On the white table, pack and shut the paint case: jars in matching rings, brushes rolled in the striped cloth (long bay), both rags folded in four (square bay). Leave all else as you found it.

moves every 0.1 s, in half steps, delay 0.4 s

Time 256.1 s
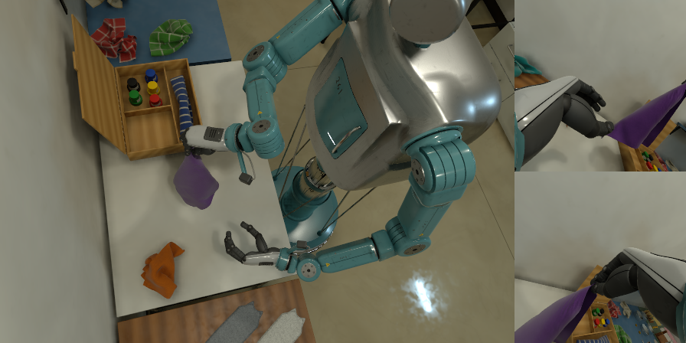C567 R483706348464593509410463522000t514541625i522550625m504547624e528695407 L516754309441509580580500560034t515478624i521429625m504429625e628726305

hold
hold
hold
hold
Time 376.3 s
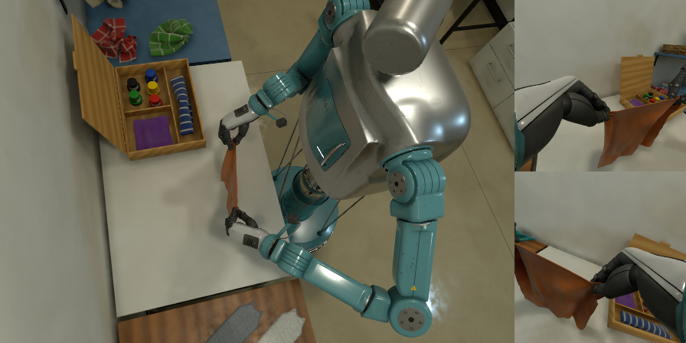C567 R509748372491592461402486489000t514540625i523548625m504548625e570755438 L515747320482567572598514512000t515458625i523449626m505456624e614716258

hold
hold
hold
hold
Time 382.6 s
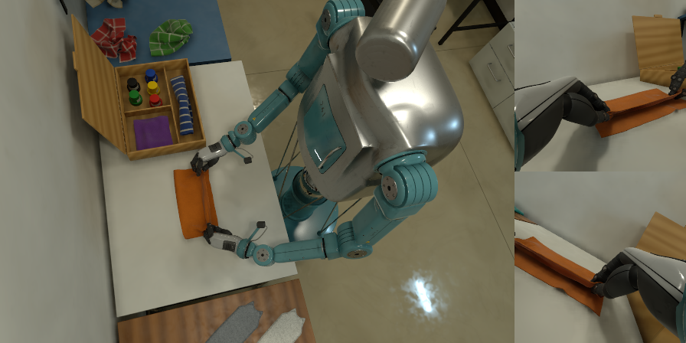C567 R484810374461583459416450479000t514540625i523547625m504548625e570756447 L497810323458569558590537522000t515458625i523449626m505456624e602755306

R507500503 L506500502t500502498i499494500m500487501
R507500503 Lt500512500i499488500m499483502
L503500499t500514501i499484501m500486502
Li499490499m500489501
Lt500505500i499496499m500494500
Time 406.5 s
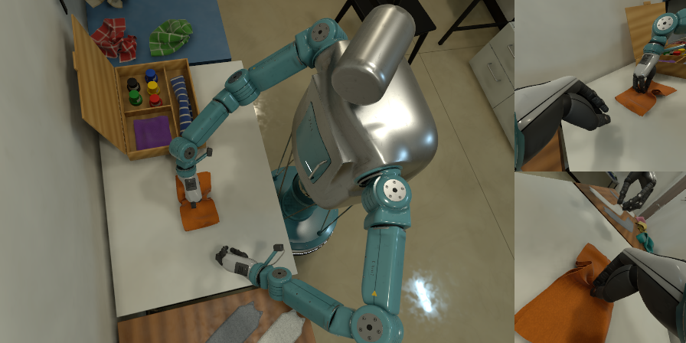C567 R482812350499600500523500403000t513535625i518550625m505552625e518750426 L513789301484585550598518503005t515463624i521444626m504443625e592707248

R500476500501500498500
R500476500
R501476498
R500476500
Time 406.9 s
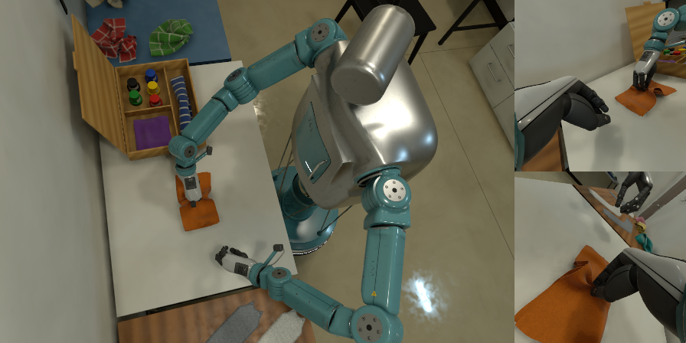C567 R482809350499600500523500403000t513535625i518550625m505551625e517750428 L513789301484585550598518503005t515463624i521444626m504443625e592707248

R500478500
R500482500
R500486500
hold
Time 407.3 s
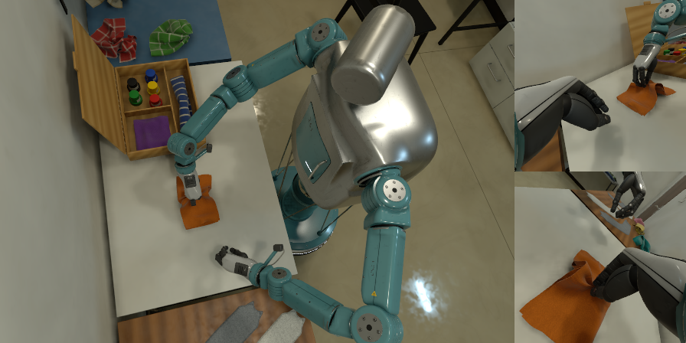C567 R483803350500600500523500403000t513535625i518550625m505551625e516749429 L513789301484585550598518503005t515463624i521444626m504443625e592707248

hold
hold
hold
hold
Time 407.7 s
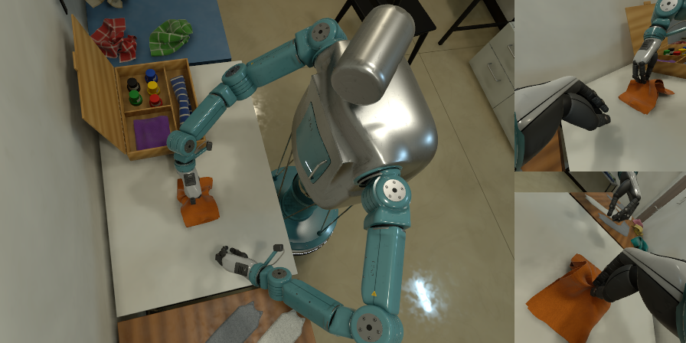C567 R483801350500600500523500403000t513535625i518550625m505551625e515748430 L513789301484585550598518503005t515463624i521444626m504443625e592707248

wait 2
R500492500
R500484500
R498476499
R498470499
R500468500
R500470500
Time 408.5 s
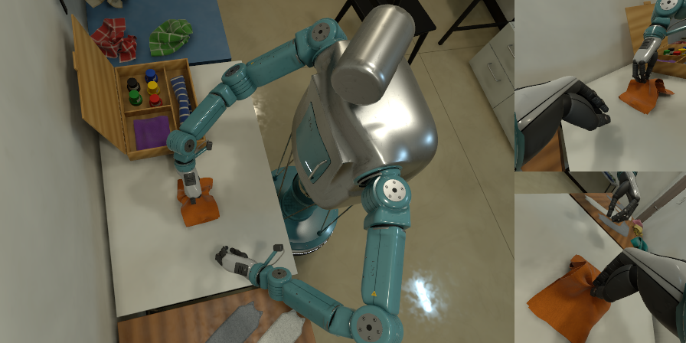C567 R483799350500600500523500403000t513535625i518550625m505551625e515747430 L513789301484585550598518503005t515463624i521444626m504443625e592707248

R500470500
R500470500
R500468500
R500468500
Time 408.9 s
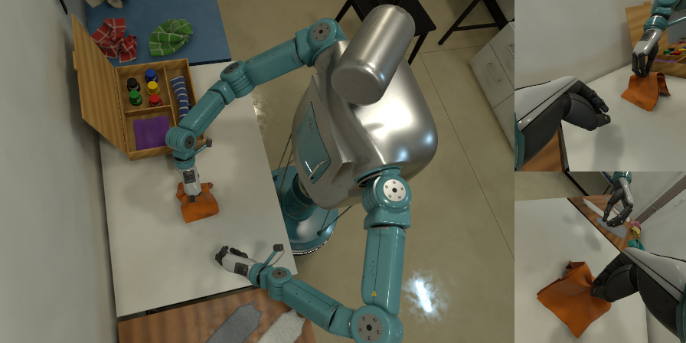C567 R482792349500600500523500403000t513535625i518550625m505551625e513746431 L513789301484585550598518503005t515463624i521444626m504443625e592707248

R500470500
R498470499
R498468499
R500468500
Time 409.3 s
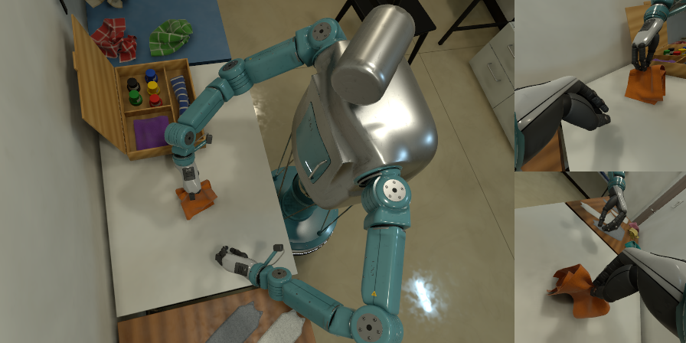C567 R482786350500600500523500403000t513535625i518550625m505551625e512744432 L513789301484585550598518503005t515463624i521444626m504443625e592707248

R500470500
R500470500
R500470500
R500470500
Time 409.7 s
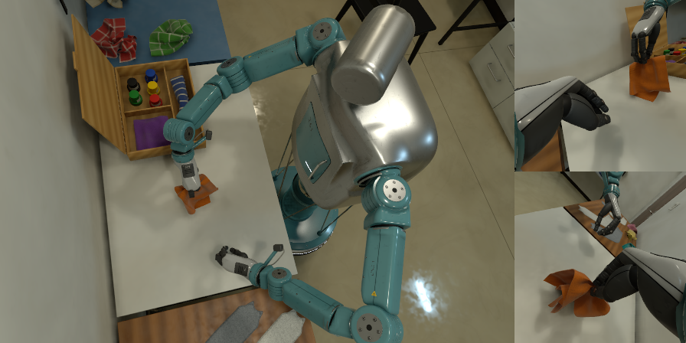C567 R482779349500600500523500403000t513535625i518550625m505551625e510741432 L513789301484585550598518503005t515463624i521444626m504443625e592707248

R500476500
R500482500
hold
R500496500
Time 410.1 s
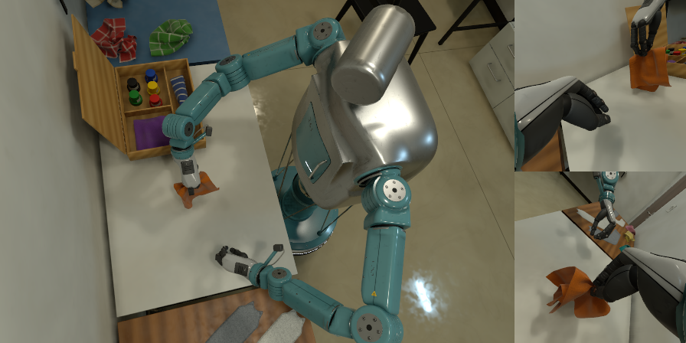C567 R482773349500600500523500403000t513535625i518550625m505551625e509739432 L513789301484585550598518503005t515463624i521444626m504443625e592707248

hold
hold
hold
hold
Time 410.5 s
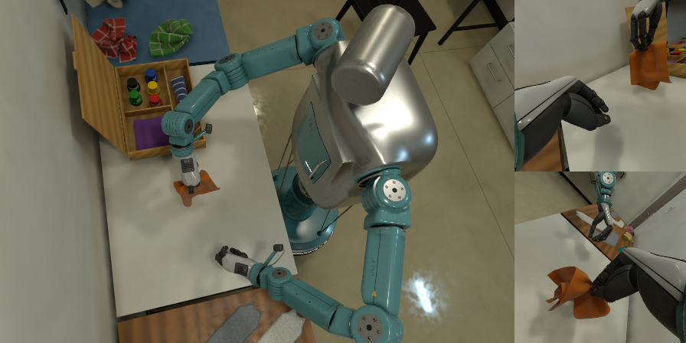C567 R482771349500600500523500403000t513535625i518550625m505551625e508738432 L513789301484585550598518503005t515463624i521444626m504443625e592707248

hold
hold
hold
hold
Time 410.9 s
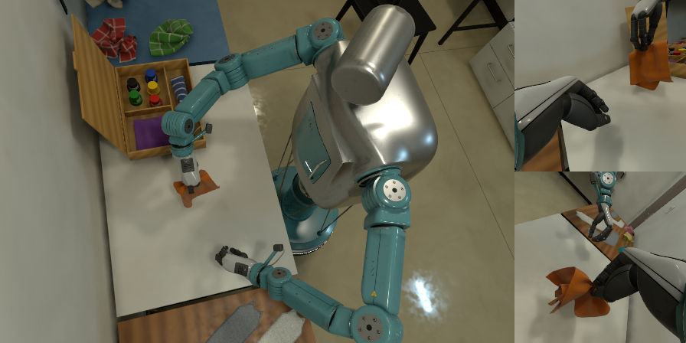C567 R482771349500600500523500403000t513535625i518550625m505551625e508738432 L513789301484585550598518503005t515463624i521444626m504443625e592707248

hold
hold
hold
hold
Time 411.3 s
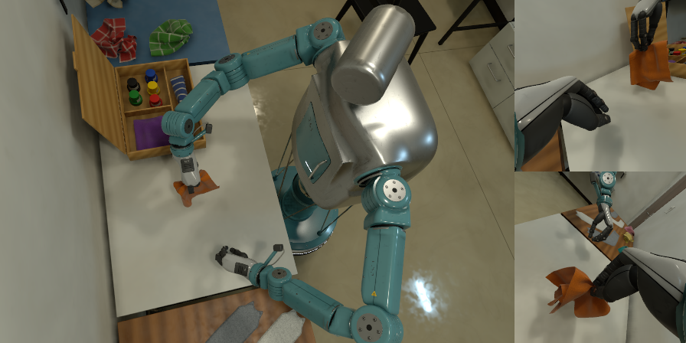C567 R482771349500600500523500403000t513535625i518550625m505551625e508738432 L513789301484585550598518503005t515463624i521444626m504443625e592707248

hold
hold
hold
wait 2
R499498497498506499500
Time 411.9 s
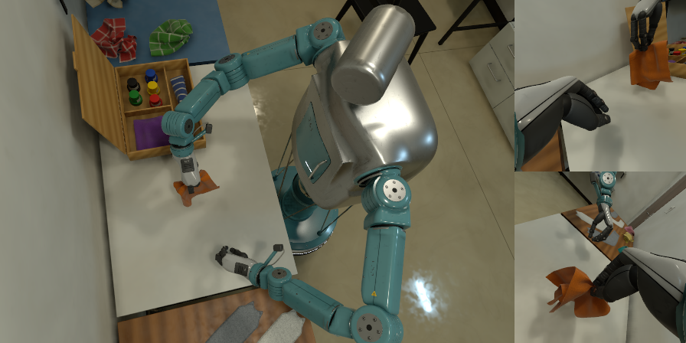C567 R482771349500600500523500403000t513535625i518550625m505551625e508738432 L513789301484585550598518503005t515463624i521444626m504443625e592707248

R499498497498516499500
R500496496500524500500e501500513
R500494496500528500500
R500494494500528500500
R501496496500530500500
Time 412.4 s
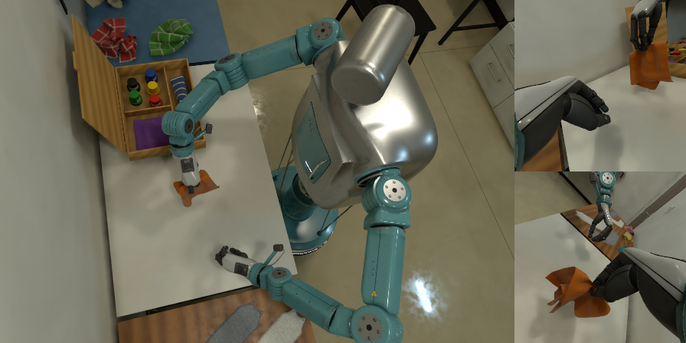C567 R482771349500600500518499402000t513535625i518550625m505551625e508739433 L513789301484585550598518503005t515463624i521444626m504443625e592707248

R500496496500530500500
R500494496500530500500
R500494496500530500500
R500494494500530500500
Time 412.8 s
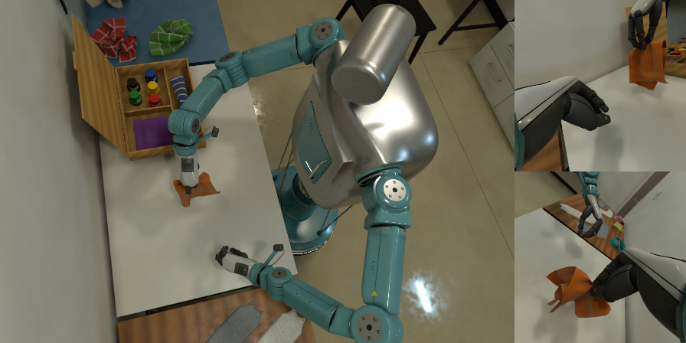C567 R482770348500600500498500400000t513535625i518550625m505551625e509739435 L513789301484585550598517503005t515463624i521444626m504443625e592707248

R500494494500530500500
R500494494500530500500
R500496496500530500500
R500496496500530500500
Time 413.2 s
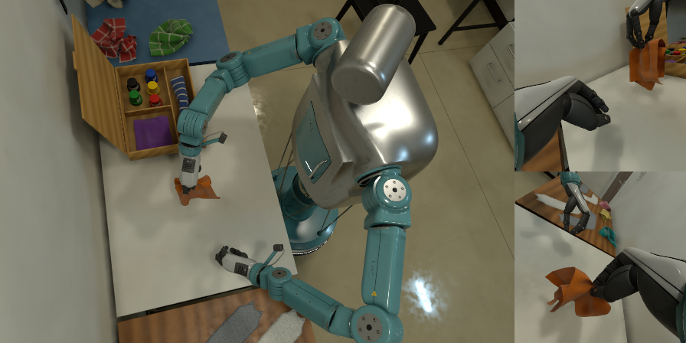C567 R482769347500600500478500402000t512535625i518550625m505551625e510741435 L513789301484585550598517503005t515463624i521444626m504443625e592707248

R500494496500528500500
R500494494500528500500
R500494494500530500500
R500494496500530500500
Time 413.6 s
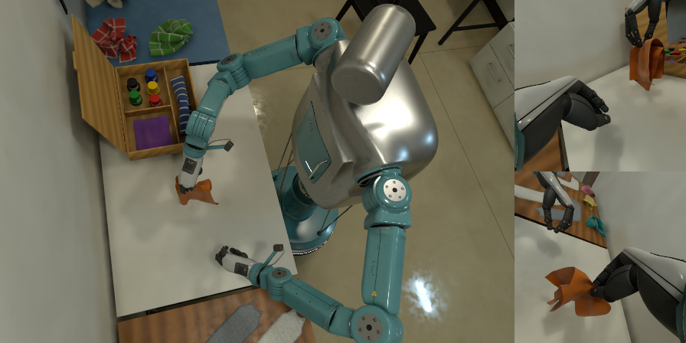C567 R482767346500600500455500411000t512535625i518550625m505551625e511742434 L513789301484585550598517503005t515463624i521444626m504443625e592707248

R500494496500530500500
R500496494500530500500
R500496494502530501500
R500494494502530501500
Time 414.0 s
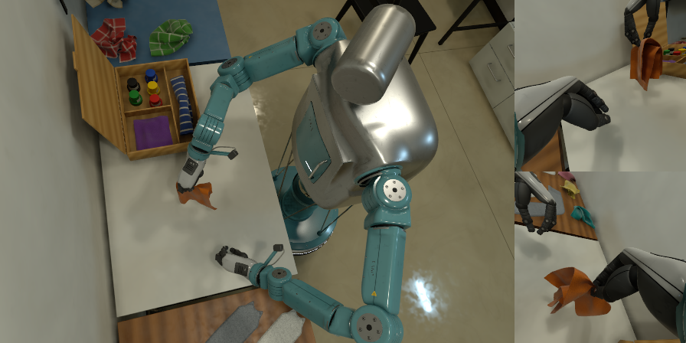C567 R482766345500600499439500421000t512536625i518550625m505551625e511743431 L513789301484585550598517503005t515463624i521444626m504443625e592707248

R500494496500530500500
R500494496500530500500
R500494496500530500500
R500494496500528500500
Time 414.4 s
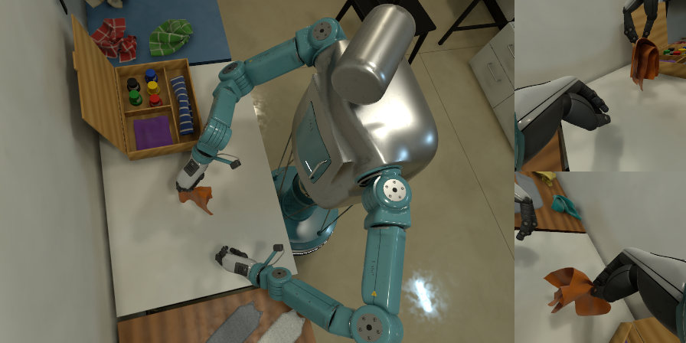C567 R482765344500600500422500438000t512536625i518550625m505551625e513743426 L513789301484585550598517503005t515463624i521444626m504443625e592707248

R500496496500524500500
R499498497502518501500
R501498498e497494492
Re496494500
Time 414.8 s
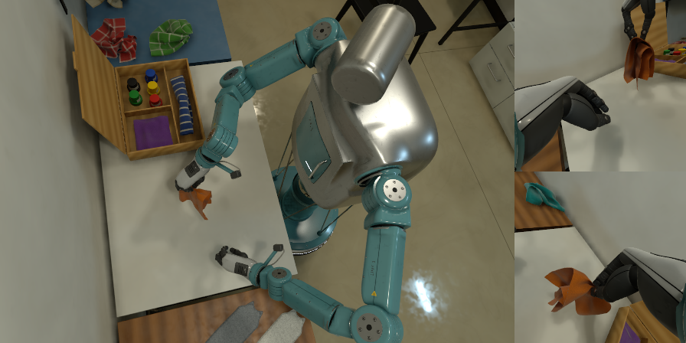C567 R482764343501600499410500456000t512536625i518550625m505552625e514743421 L513789301484585550598517503005t515463624i521444626m504443625e592707248

R500500500500500500500
hold
hold
hold
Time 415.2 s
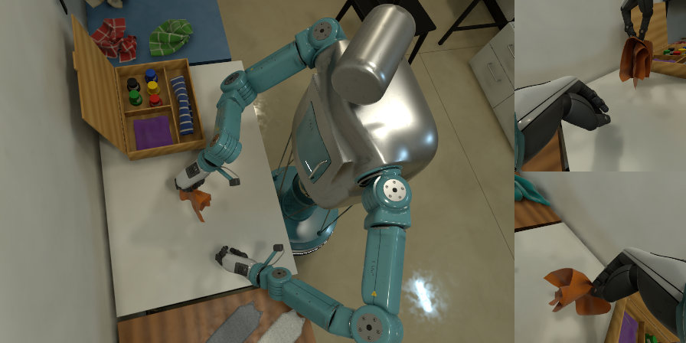C567 R482764342500600500407500463000t512536625i518550625m505552625e514742419 L513789301484585550598518503005t515463624i521444626m504443625e592707248

hold
hold
hold
hold
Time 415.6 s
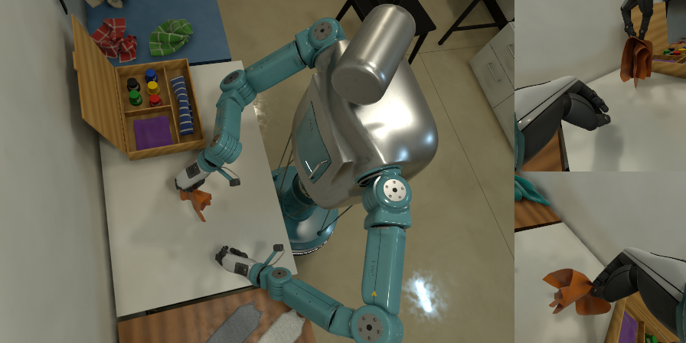C567 R482764342500600500407500463000t512536625i518550625m505552625e514742419 L513789301484585550598518503005t515463624i521444626m504443625e592707248

hold
hold
hold
hold
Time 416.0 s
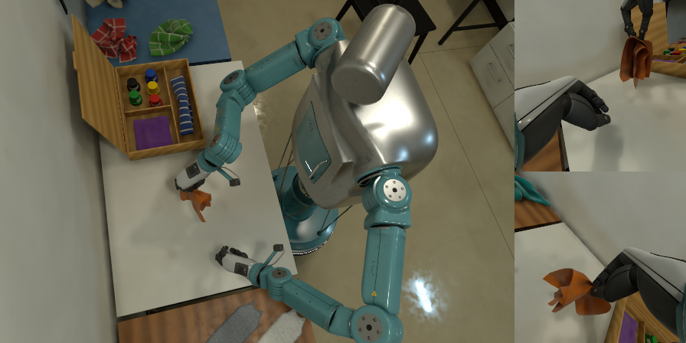C567 R482764342500600500407500463000t512536625i518550625m505552625e514742419 L513789301484585550598518503005t515463624i521444626m504443625e592707248

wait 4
L499500502
L498498506502500501500
L495494513506500500500
L490490520511502500500
L487486527513502501500
L486484531515500499500
L484480535520500499500
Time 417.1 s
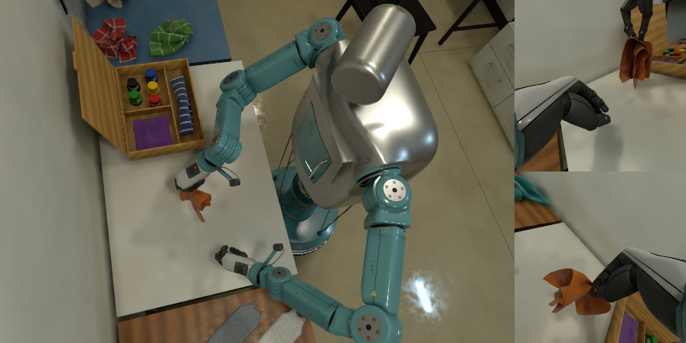C567 R482764342500600500407500463000t512536625i518550625m505552625e514742419 L512788303484583553598518503005t515463624i521444626m504443625e592708248

L483480534522500500500
L482478530522498500500
L484476526522494498500
L483476521522494498500
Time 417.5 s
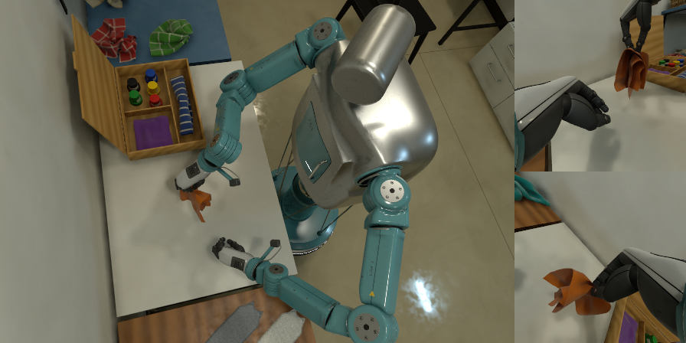C567 R482764342500600500407500463000t512536625i518550625m505552625e514742419 L510784309484578561598517504005t515463624i521444626m504443625e591712248

L482476514521492495500
L481480504521490495500e513530505
L480478497519486496500e519534507
L485486488517484494500e523534507
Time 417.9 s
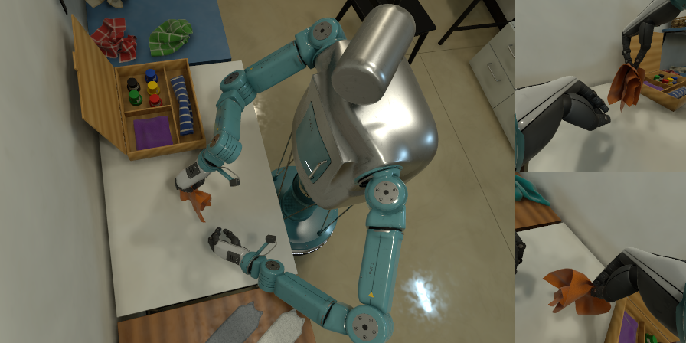C567 R482764342500600500407500463000t512536625i518550625m505552625e514742419 L506779315483567572598515509005t515463624i521444626m504443625e593719250

L484482481517482494500e523528507
L485488473513482494500e523526507
L486490469510484495500e521520506
L490492470510484495500e519516505
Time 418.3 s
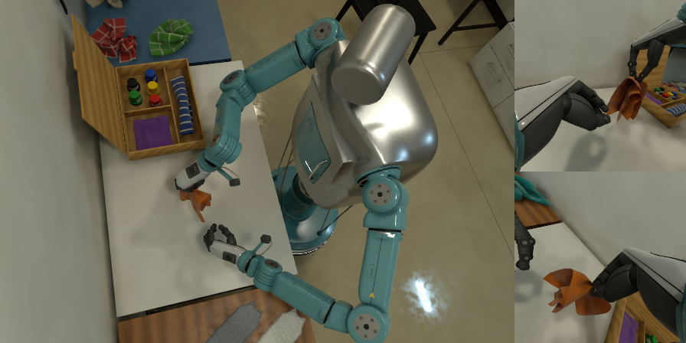C567 R482764342500600500407500463000t512536625i518550625m505552625e514742419 L502775314478557579597508521005t515463624i521444626m504443625e596725251

L492494471508486497500e518512505
L494496476505488498500
L496498481503490497500
L498498489503494499500
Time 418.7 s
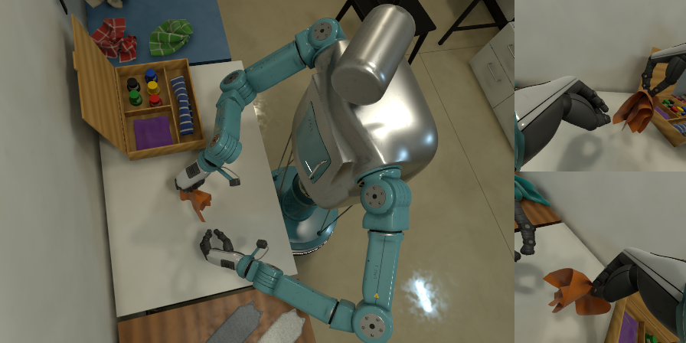C567 R482764342500600500407500463000t512536625i518550625m505552625e514742419 L499772309472552581595503531005t515463624i521444626m504443625e600729252

hold
hold
hold
L498504506t500505500i500495500m500495501
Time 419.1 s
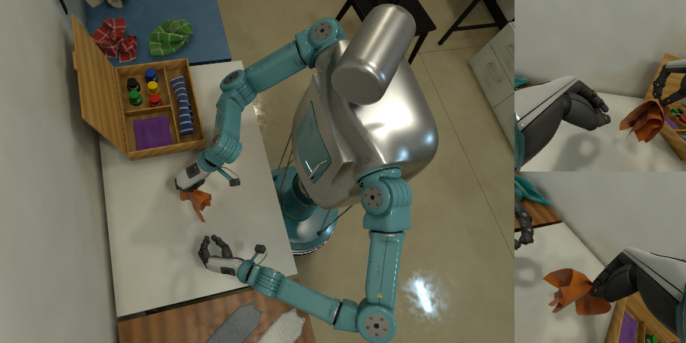C567 R482764342500600500407500463000t512536625i518550625m505552625e514742419 L498772305467550580592500538005t515463624i521444626m504443625e602730253

L496508511t500510500i500489500m500490501
L494510517t500515500i500484500m500486500
L493512519t500514500i500486500m500487500
L492514521
L490512520
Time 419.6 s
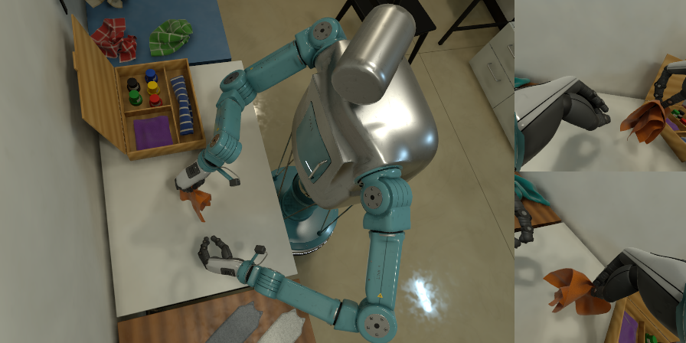C567 R482764342500600500407500463000t512536625i518550625m505552625e514742419 L498772306467550580592500538009t515465624i521442626m504441625e602732253

L490512520
L490512520
L492514521
L492514521
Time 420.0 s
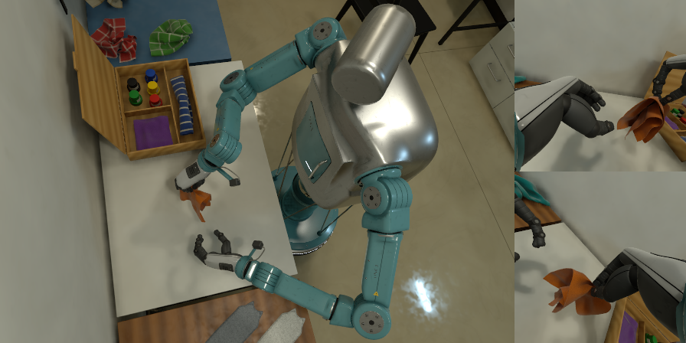C567 R482764342500600500407500463000t512536625i518550625m505552625e514742419 L496775310467550580592500538038t515480624i521426626m504427626e601738256

L492514521
L492512521
L491512522
L491514522
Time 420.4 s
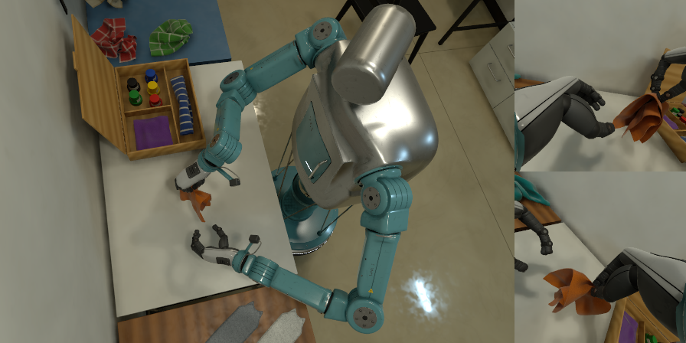C567 R482764342500600500407500463000t512536625i518550625m505552625e514742419 L494778314467550580592500538040t515481624i521426626m504426626e599743260

L492514521
L490514520
L490512520
L492512521
